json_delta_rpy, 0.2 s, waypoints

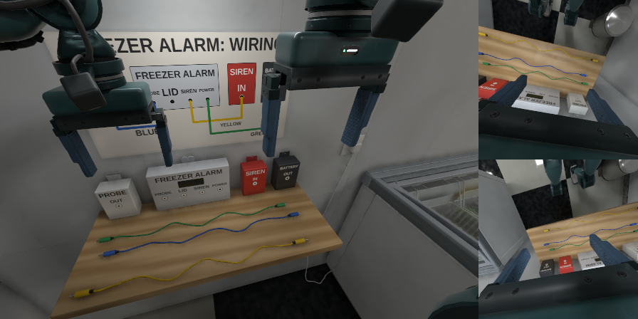R 312 -164 377, 0 0 -100, 0 100 0, 110. L 405 100 319, 0 0 -100, -1 100 0, 110. Base. Camera 116 -20 496, 81 -19 -56, -22 -97 0

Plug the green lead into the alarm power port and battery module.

{"right": {"position": {"x": 8.9, "y": -4.8, "z": -11.7}, "rotation": {"roll": 0.0, "pitch": -1.3, "yaw": -4.3}, "grip": 0.64}, "left": {"position": {"x": 4.5, "y": 9.3, "z": -9.1}, "rotation": {"roll": 0.0, "pitch": -1.1, "yaw": 4.5}, "grip": 0.65}, "base": {"forward": 0.2, "left": 0.1, "turn_left": 0.0}}
